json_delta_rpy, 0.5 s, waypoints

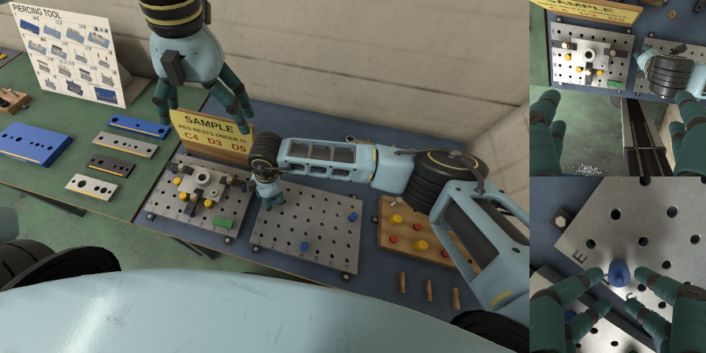R 376 42 45, -1 -3 -100, -82 -58 2, 30, tips 19 -22 130, 19 24 131, -19 15 129, -19 -15 129. L 362 144 376, 0 0 -100, 0 -100 0, 112, tips 19 66 131, 19 -66 131, -19 -66 131, -19 66 131. Base. Camera 119 11 633, 48 7 -87, 15 -99 0

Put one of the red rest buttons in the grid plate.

{"right": {"position": {"x": 0.1, "y": -11.9, "z": 29.2}, "grip": 0.26, "thumb": {"thumb_x": 0.0, "thumb_y": -0.7, "thumb_z": 0.9}, "index": {"index_x": 0.0, "index_y": -2.0, "index_z": 0.0}, "middle": {"middle_x": 0.0, "middle_y": 6.8, "middle_z": 2.0}, "ring": {"ring_x": 0.0, "ring_y": -7.0, "ring_z": 2.0}}, "left": {"position": {"x": 0.1, "y": 0.1, "z": 0.0}}}
